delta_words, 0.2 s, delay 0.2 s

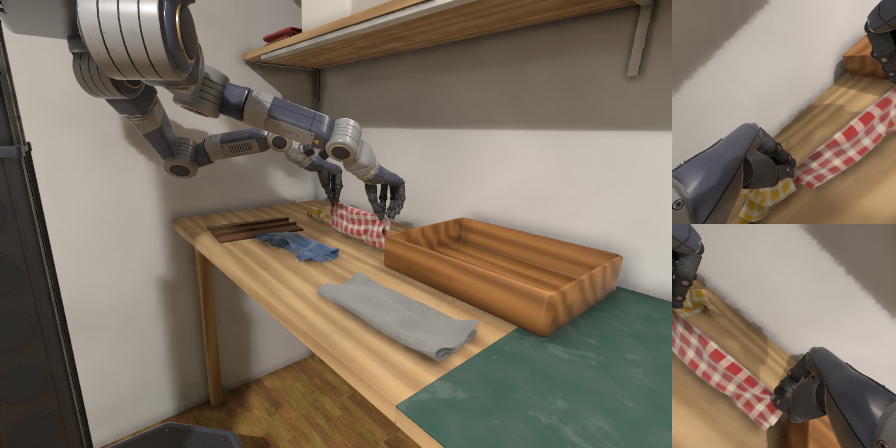R 120 210 871, 15 98 14, 72 -20 66, 0, tips 13 35 125, 19 47 124, 5 50 125, -12 47 122, -28 49 109. L -5 209 1046, 18 98 9, -86 20 -47, 0, tips 16 -43 125, 25 -51 126, 5 -50 126, -13 -47 121, -28 -49 109. Base. Camera 1070, 0 27 96, 100 -1 0

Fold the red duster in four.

R left 23 down 26 near 17 tipaway 1 tipright 1t505526490i500489495m500494497r500500500l500500500 L left 23 down 26 near 16 tipaway 1 tipright 1t502475490i495514495m500508496r500500500l500500500 B500500500
